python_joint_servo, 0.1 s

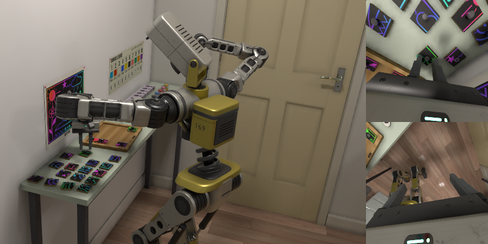R joints -4 107 34 131 -57 100 -131, 269 -300 257, 0 0 -100, 0 -100 0, 110. L joints 100 56 -114 111 -90 73 18, 408 250 39, 0 0 -100, 58 81 0, 26. Torso joints 354. Base. Camera -942 1292 904, 57 -72 -39, -76 -65 9
right.servo_j([-0.064, 1.872, 0.593, 2.279, -0.994, 1.743, -2.279])
right.gripper.move(0.110)
left.servo_j([1.746, 0.985, -1.990, 1.939, -1.577, 1.282, 0.311])
left.gripper.move(0.026)
torso.move(0.354)
base.move(0.000, 0.000, 0.000)

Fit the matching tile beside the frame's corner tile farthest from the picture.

left.servo_j([1.738, 0.983, -1.992, 1.936, -1.583, 1.275, 0.311])
